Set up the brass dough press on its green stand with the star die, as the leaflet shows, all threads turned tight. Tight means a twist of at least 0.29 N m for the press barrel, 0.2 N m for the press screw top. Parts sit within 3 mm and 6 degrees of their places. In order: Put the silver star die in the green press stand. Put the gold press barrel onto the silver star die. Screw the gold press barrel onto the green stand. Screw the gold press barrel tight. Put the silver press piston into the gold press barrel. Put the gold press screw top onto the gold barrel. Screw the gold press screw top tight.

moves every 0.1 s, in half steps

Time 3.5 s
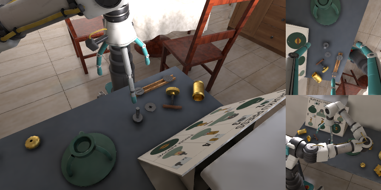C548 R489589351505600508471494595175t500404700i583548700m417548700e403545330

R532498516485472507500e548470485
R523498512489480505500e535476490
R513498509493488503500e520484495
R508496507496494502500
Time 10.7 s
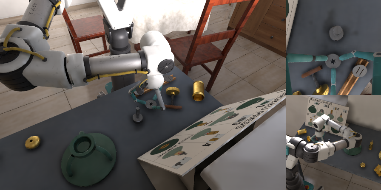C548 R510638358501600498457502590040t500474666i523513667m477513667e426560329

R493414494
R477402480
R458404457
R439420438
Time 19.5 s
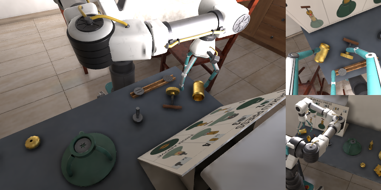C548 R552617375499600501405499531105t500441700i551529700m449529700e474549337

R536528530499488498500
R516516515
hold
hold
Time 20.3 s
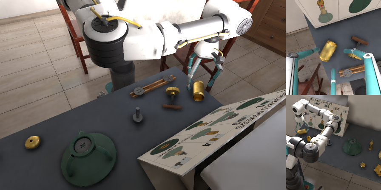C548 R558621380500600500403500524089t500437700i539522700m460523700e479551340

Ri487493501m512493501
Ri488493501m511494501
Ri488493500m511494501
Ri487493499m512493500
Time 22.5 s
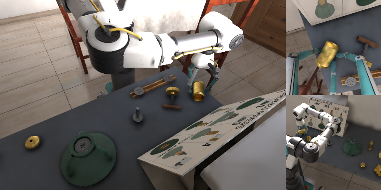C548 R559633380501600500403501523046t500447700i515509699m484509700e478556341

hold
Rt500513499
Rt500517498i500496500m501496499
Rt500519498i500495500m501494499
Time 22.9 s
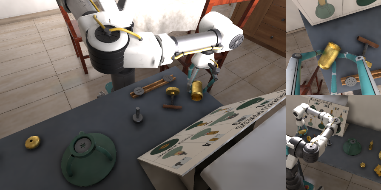C548 R559633380501600500403501523044t500454700i516512700m485512700e478556341

Rt500520497i499491499m501491498
Ri499488498m501488497
Ri498485497m501484497
hold
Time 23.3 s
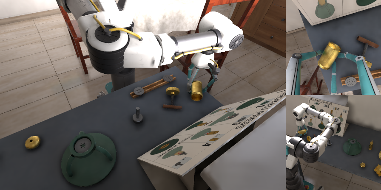C548 R559633380501600500403501523043t500455700i516511700m484511699e478556341

hold
R498480501
R491460495
R469442481503506492500
R441434463505512482500
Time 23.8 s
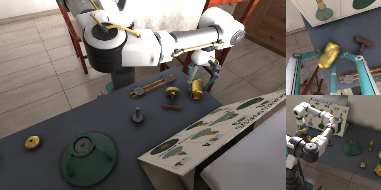C548 R557628379502600500403502523043t500454700i516511700m484511700e476554339

R413440445508520474500
R397448433511524466500
R388460428514528463500
R384466425517530459500
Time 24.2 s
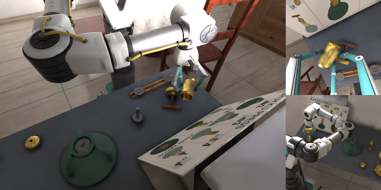C548 R542619368521598505409518537043t500454700i516511700m484511700e445554329

R384470425522532457500
R384474425526534455500
R388476424530534455500
R390476423532532455500
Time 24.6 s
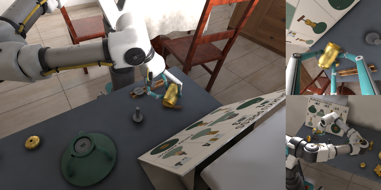C548 R523614355548587512426533558043t500454700i516511700m484511700e401559334

R387476426534530454500
R384478430536530453500
R387478431538528454500
R392480428539526456500
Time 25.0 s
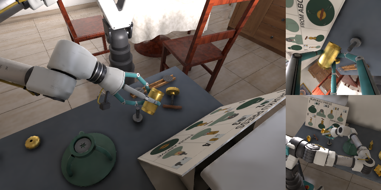C548 R504609344573566518447536577043t500454700i516511700m484511700e366556354

R398482426540524458500
R397484424540522458500
R397482424542520457500
R395480425543516458500
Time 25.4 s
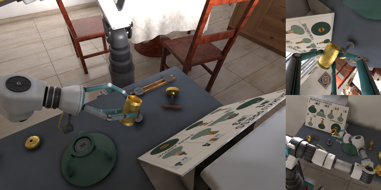C548 R486605331589541521466525591043t500454700i516511700m484511699e353549367

R394478423541512459500
R393476424539510460500
R396478427536508464500e508524494
R403482432532504470500
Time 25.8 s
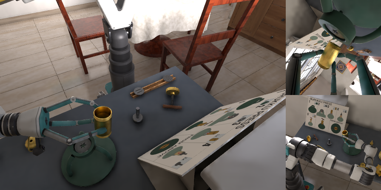C548 R470601319596517522476511596043t500454700i516510700m485510699e352549369

R420488444525502478500
R440498459517500484500
R464502479509500491500
R485500491
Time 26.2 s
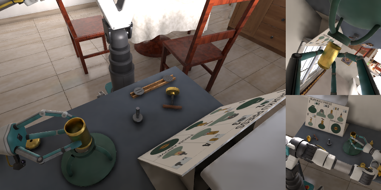C548 R455600308598500522478500598043t500454700i516510700m485510699e354554367

hold
hold
R502496504
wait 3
R502502504
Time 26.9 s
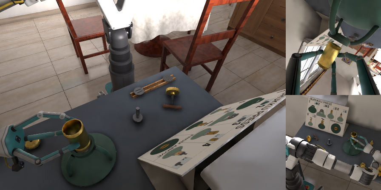C548 R454600308598500522478499598043t500454700i516510700m485510699e354555367

R502506504
R502510504
R502508504
R502508504
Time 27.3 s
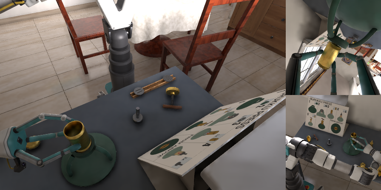C548 R455602308598500522478499598043t500454700i516510700m485510699e355556367

R502508504
R500510504
R500508504
hold
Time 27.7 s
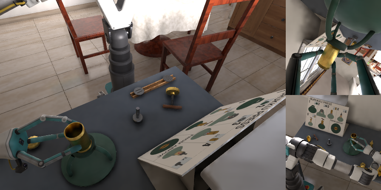C548 R454604308598500522478499598043t500454700i516510700m485510699e355558367

hold
R502496504t500506499i499498499m500497500
Rt500510499i498496499m500496500
Rt500513499i498495499m500494500
Rt500517498i497493498m500491499
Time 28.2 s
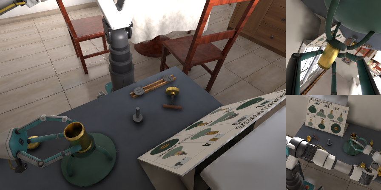C548 R454604308598500522478499598044t500454700i516511700m485511700e355558367

Rt500518498i497491498m500489499
Rt500519497i496489497m500487498
R503496503t500510499i498494498m501494499
Rt500501500i500499500m500499500
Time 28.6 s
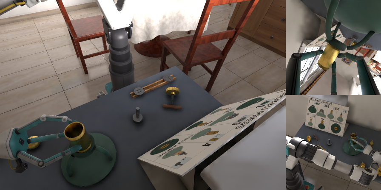C548 R454604308598500522478499598043t500454700i516511699m485511700e355558367

R503494501t500499500i501501500m499501500
Rt500498500i502501500m498501500
Rt500498500i503501500m497501500
Rt500498500i503501500m497501500
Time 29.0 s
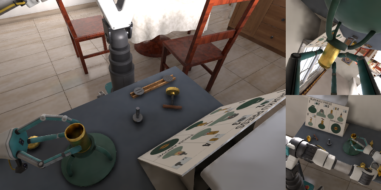C548 R455604308598500522478499598048t500451700i518513700m483513700e356558367

Rt500493500i510504500m490504500
Rt500488500i519509500m481509500
Rt500489500i522511500m478511500
Rt500495500
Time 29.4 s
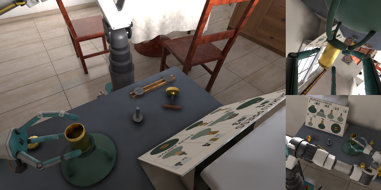C548 R455604308598500522478499598087t500439700i538523700m462523700e356558367

Rt500501500
Rt500503500
Rt500504500
Rt500504500
Rt500505500
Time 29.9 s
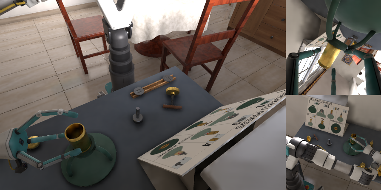C548 R455604308598500522478499598090t500443700i541525700m458525700e356558367

Rt500505500
Rt500505500
Rt500504500i502500499
Rt500503500i503500499
R501494502
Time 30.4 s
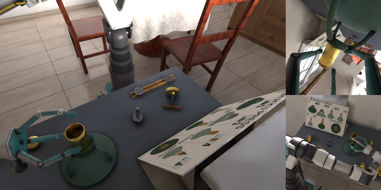C548 R455604308598500522478499598085t500450700i542525699m458525700e356558367

R502490499497500508500
R502484499493500523500
R503476501489498543500
R507468506484496562500i501499501
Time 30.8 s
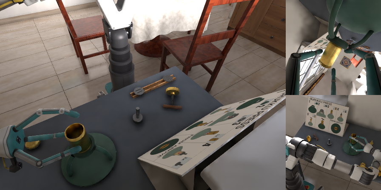C548 R455603308597512522478499597086t500451700i544525699m458525700e354552367

R509460505480488575500i499499501
R511456499473476581500
R512460492469464582500i498500500
R515472484465456582500
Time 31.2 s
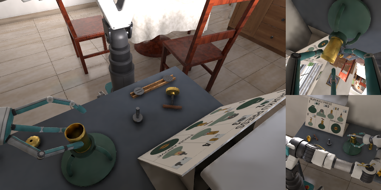C548 R456599308578556528465501594085t500451700i543524700m458525700e354545365

R519480480461452582500
R523484483453450579500
R524486491446448575500
R522488501441448569500
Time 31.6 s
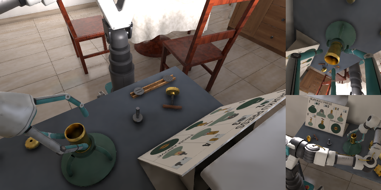C548 R456598305540588527442501582085t500451700i542524700m458525700e370549349

R519490507443444557500e558480454
R510494508452438540500e538482472
R505496506469434523500e519486485
R500498504485438511500
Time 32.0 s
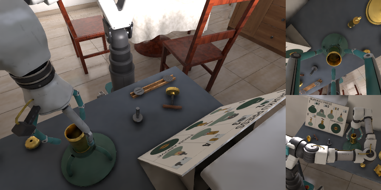C548 R457598304502600502414501551085t500451700i542524700m458525700e378546343

R502498504494450505500
R502498504498470501500
R502498504500486500500
hold
